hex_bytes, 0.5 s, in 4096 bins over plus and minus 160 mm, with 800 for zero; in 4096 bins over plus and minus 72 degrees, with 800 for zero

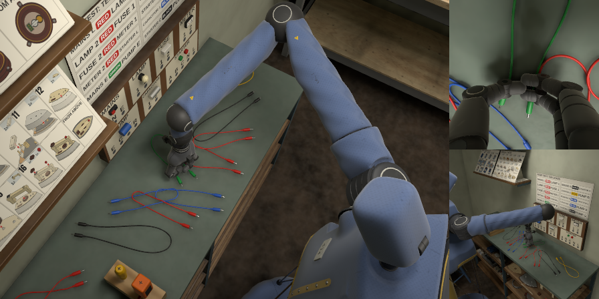R -56 1486 725, -1 100 0, 69 1 73, 0, tips 0 -8 157, 15 4 159, -15 4 159. Base. Camera 1489, 6 87 48, 100 -7 0

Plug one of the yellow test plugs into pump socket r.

63F8F07F87FA808618FFF800800800800800800800800800800800800
